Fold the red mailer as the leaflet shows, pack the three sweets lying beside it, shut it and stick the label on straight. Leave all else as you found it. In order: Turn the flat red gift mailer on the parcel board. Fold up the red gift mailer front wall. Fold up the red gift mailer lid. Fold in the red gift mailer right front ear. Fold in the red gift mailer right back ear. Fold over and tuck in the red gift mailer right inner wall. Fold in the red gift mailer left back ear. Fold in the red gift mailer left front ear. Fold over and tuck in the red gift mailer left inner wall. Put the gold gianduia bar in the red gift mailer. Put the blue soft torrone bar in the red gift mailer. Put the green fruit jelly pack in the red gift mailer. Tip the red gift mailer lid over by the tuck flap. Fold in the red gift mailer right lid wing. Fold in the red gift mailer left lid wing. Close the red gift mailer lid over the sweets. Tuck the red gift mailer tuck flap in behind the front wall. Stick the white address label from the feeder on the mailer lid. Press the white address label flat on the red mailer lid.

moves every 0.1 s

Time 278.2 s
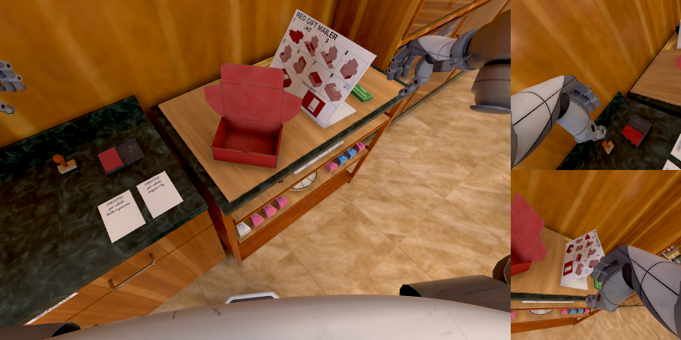C556 R594585370498598521487479597035t514525634i525576635m506576635r489577631e653528267 L379577345497598521518521404040t514478634i525421636m506422635r489421632e352572237 E494556

R542462489500516501500
R525477493500509501500
R508492497
R501500500
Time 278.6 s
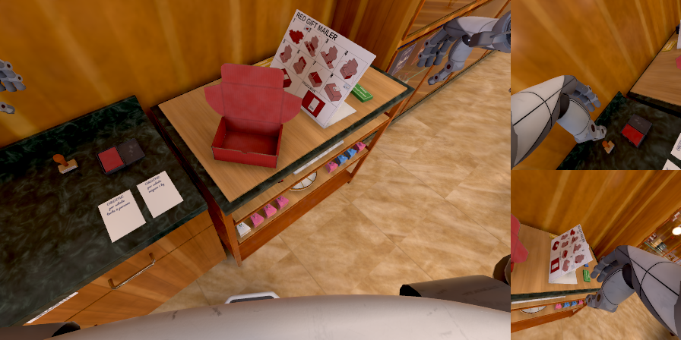C556 R603577368499598521499479598035t514525634i525576635m506576635r489577631e653518259 L379577345497598521518521404040t514478634i525421636m506422635r489421632e352572237 E494556

hold
hold
hold
B500498502
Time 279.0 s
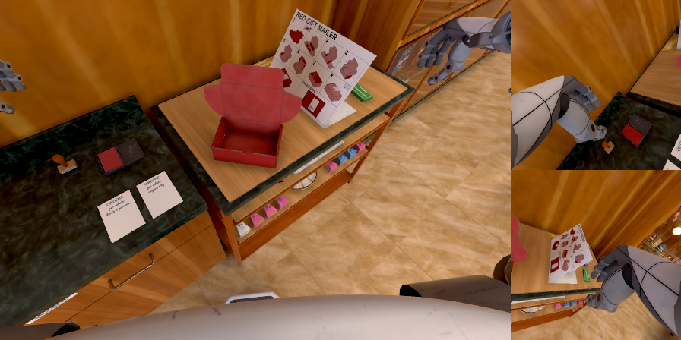C556 R603577368499598521499479598035t514525634i525576635m506576635r489577631e653518258 L379577345497598521518521404040t514478634i525421636m506422635r489421632e351572237 E494556

B500492509
B501485518
B502477527
B503469535
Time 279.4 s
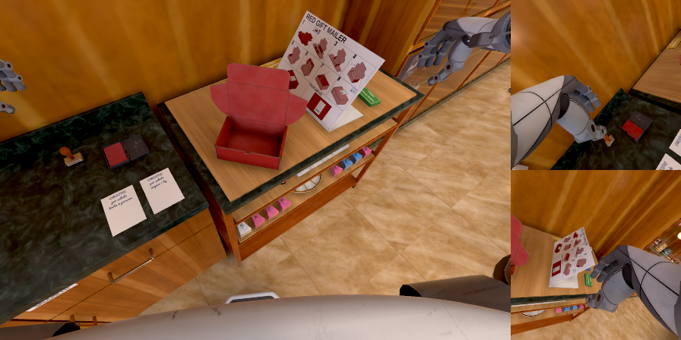C556 R603577368500598521499479598035t514525634i525576635m506576635r489577631e653519256 L379577345497598521518521404040t514478634i525421636m506422635r489421632e351572239 E494556

B504462543
B505456551
B506451558
B506446564
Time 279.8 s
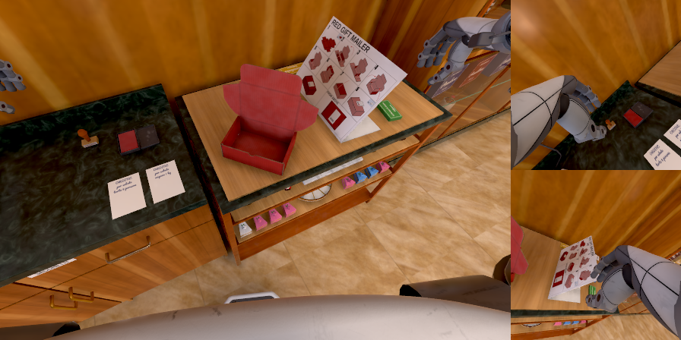C556 R603577368499598521499479598035t514525634i525576635m506576635r489577631e653519259 L379577345497598521518521404040t514478634i525421636m506422635r489421632e352572237 E494556

B507441569
B508437574
B509434577
B509432580
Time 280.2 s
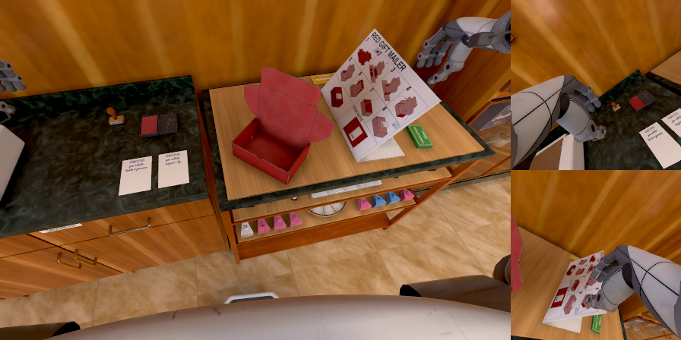C556 R603577368499598521499479598035t514525634i525576635m506576635r489577631e651519254 L379577345497598521518521404040t514478634i525421636m506422635r489421632e349572242 E494556

B509431581
B509431581
B510432580
B509433579
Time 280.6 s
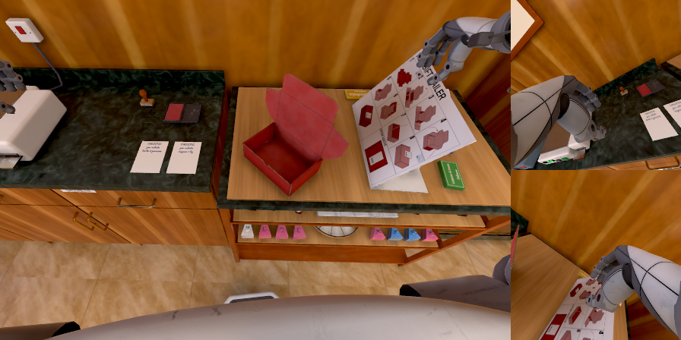C556 R603577368499598521499479598035t514525634i525576635m506576635r489577631e650519254 L379577345497598521518521404040t514478634i525421636m506422635r489421632e348572242 E494556

B508436576
B508438573
B508442568
B506447562
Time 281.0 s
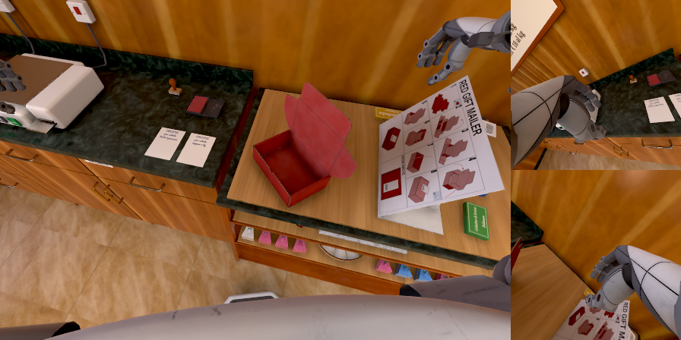C556 R603578368499598521499479598035t514525634i525576635m506576635r489577631e650519255 L379577345497598521518521404040t514478634i525421636m506422635r489421632e349572240 E494556

B505453555
B504459548
B504465540
B503472533
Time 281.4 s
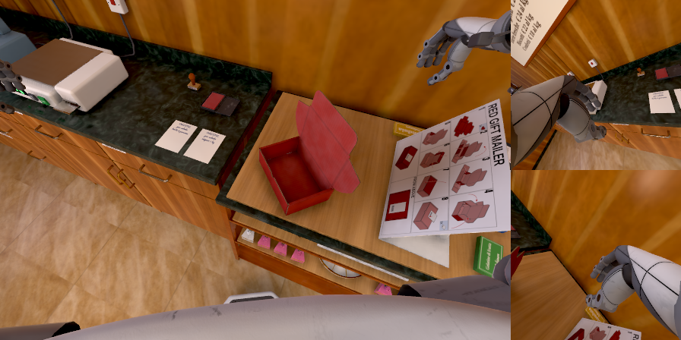C556 R603578368499598521499479598035t514525634i525576635m506576635r489577631e652519259 L379577345496598521518521404040t514478634i525421636m506422635r489421632e351572237 E494556

B502480524
B501488515
hold
hold
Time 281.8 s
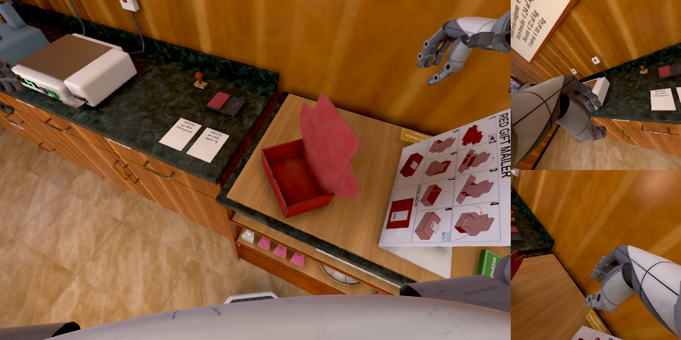C556 R603578368499598521499479598035t514525634i525576635m506576635r489577631e652519258 L379577345496598521518521404040t514478634i525421636m506422635r489421632e351572236 E494556

hold
hold
hold
hold
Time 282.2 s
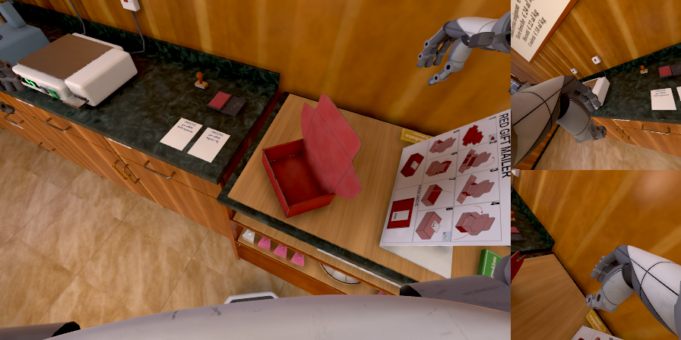C556 R603577368499598521499479598035t514525634i525576635m506576635r489577631e653518258 L379577345497598521518521404040t514478634i525421636m506422635r489421632e352572237 E494556

hold
hold
hold
E498500
